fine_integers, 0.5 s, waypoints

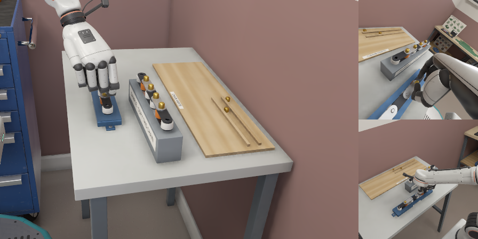R 478 21 907, 11 5 -99, 33 -94 -1, 6, tips 25 47 154, 25 86 156, 9 62 101, -14 58 89, -31 56 81. Base. Camera 373 -928 1392, 28 81 -51, 96 -28 8
47761,2069,90709,-30605,-5250,-1882,584,2466,4716,15419,2512,8635,15634,912,6225,10122,-1421,5760,8859,-3082,5560,8115,0,0,0

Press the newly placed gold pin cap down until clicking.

47827,2000,91430,-30990,-5308,76,499,2479,4661,15429,2504,8611,15617,891,6219,10522,-1415,5748,9361,-2980,5528,8365,11,13,-4
